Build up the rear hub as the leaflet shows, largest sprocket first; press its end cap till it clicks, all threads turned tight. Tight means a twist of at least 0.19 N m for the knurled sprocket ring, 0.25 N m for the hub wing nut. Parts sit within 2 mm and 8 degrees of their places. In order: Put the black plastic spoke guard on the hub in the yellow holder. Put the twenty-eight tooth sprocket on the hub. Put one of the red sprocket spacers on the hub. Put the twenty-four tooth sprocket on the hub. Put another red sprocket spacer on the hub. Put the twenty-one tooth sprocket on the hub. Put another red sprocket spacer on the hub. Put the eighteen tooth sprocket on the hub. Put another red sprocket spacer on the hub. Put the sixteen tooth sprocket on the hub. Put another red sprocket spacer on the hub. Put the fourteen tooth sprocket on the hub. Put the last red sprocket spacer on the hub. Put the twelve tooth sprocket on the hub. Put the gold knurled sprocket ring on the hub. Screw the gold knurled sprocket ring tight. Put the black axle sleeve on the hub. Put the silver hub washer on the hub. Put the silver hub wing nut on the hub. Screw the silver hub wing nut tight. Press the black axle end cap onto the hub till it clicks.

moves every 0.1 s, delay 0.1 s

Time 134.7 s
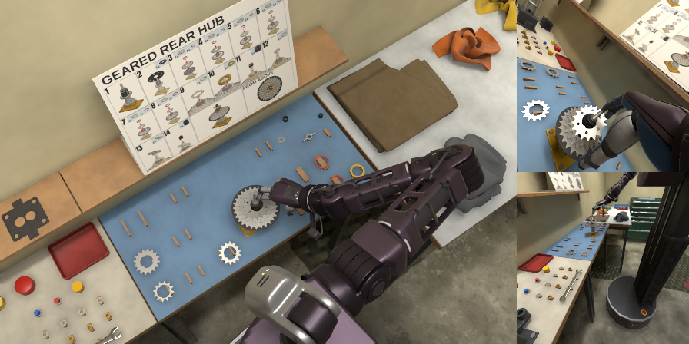C567 R508825368475596511412472539078t514493604i517587605m505580606r492534556l482534548e596754359

hold
Rl501499501
Rt500505501i501499500m500497500
R494498501500504498500t500511501i500490500m500488500
R488495503501509495500t500515501
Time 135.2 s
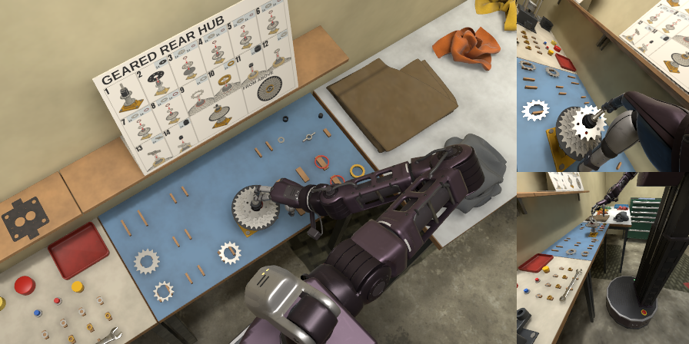C567 R508825368475596511412472539081t513491604i520585606m505589605r492534556l482533550e596754359

R480494504502512492500t500512500i500493499m500489500
R474495504502513490500t500510500i500493499m500489500
R474498504502514489500t500507500i500498500m500495500r500500499
R478500503502514489500t500503500i500499500r500500499
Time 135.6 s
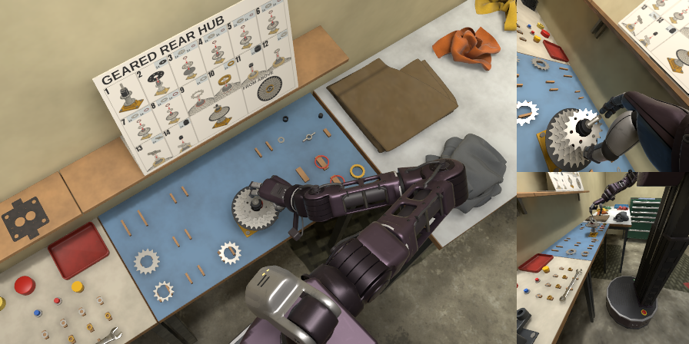C567 R501823370487598516417480552055t513506605i520574606m505574605r492534556l482533550e592771357

R485503501502512491500t500508499i500496500m500496499
R491506499501509493500t501519497i500489499m500490498r500500498l500500498e476517505
R496508498501507495500t500501500i501500500m500499500r500500501l500500501e480488523
R500510500501506496500t499493501i500501500m500502501r500500501l500500501e486477527
